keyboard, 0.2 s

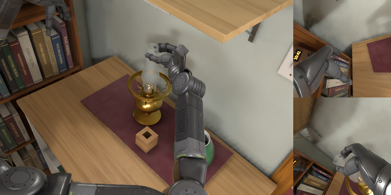R 51 509 704, -78 24 59, 60 -1 80, 33, tips 15 22 124, 23 70 125, 6 70 125, -10 42 56, -22 42 51. L -293 500 832, 0 100 0, -38 0 -93, 96, tips 15 12 123, 21 -106 124, 4 -106 125, -13 -107 122, -28 -104 102. Base. Camera 850, 4 72 69, 100 -5 0

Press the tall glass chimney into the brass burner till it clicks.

R> x15
